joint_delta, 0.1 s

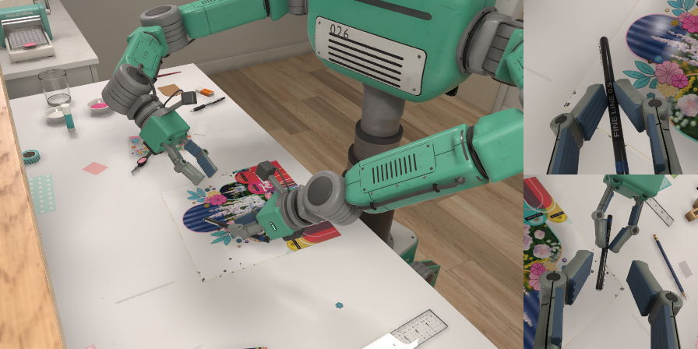R joints 78 27 99 80 128 59 -83, 549 -1 167, -19 82 -54, 89 37 26, 34. L joints 106 35 46 107 39 -1 55, 537 84 88, 31 -75 -59, -92 -39 1, 9. Torso joints 240. Base. Camera 937 612 682, -53 -61 -58, -76 65 0

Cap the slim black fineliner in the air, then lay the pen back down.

R524526511522513522519500 L435505527468481503476491 B500500500
